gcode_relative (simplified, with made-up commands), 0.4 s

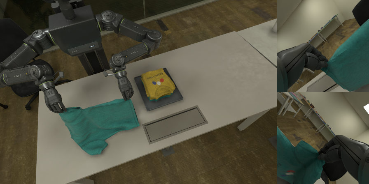R 567 -145 342, 34 0 -94, 92 22 33, 0, tips 12 33 105, 18 44 106, 2 40 107, -10 38 103, -23 40 92. L 567 157 262, 34 0 -94, -94 0 -34, 0, tips 12 -35 105, 19 -44 106, 3 -42 106, -11 -38 102, -23 -40 92. Base. Camera 1035 147 997, -54 10 -83, 31 94 -10

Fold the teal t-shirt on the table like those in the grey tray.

T1 G91 G1 X-52.4 Y0.3 Z-50.8 A0.4 B9.1 C0.0 S0.0
T2 G91 G1 X-53.4 Y-0.7 Z-50.3 A0.1 B9.2 C0.0 S0.4
